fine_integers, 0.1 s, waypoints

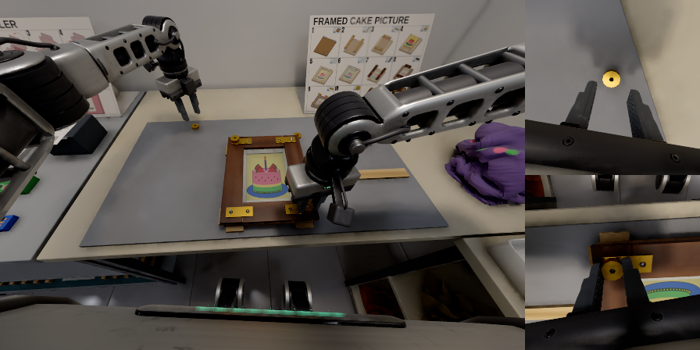R 295 -91 63, -1 0 -100, -26 97 0, 24. L 613 255 70, -1 0 -100, 86 -51 0, 38. Base. Head 2 53. Camera 114 3 407, 60 2 -80, 4 -100 0
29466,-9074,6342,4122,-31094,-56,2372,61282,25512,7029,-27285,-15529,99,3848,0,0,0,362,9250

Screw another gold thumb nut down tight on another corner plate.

29559,-9061,6401,3801,-31137,-41,34,61276,25531,7090,-27284,-15533,97,3848,-24,0,0,350,9232
